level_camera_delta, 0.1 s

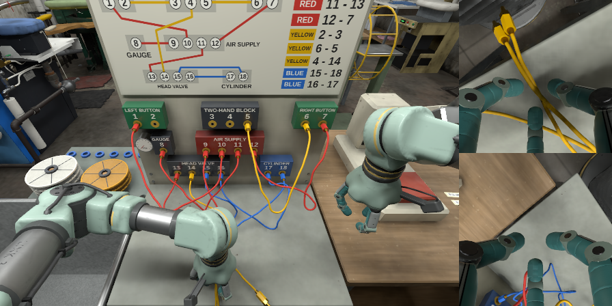R 290 436 293, 13 99 4, -93 14 -33, 28, tips 0 -22 147, 19 11 147, -19 11 147. L -33 616 221, 0 100 0, -100 0 -2, 31, tips 0 23 147, 20 -12 147, -20 -12 147. Base. Head 0 40. Camera 1535, 0 65 76, 100 0 0

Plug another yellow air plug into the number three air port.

R500500500500500500501t500500500i500500500m500501500 L500518499500500500499t500500500i500500500m500500500 B500500500
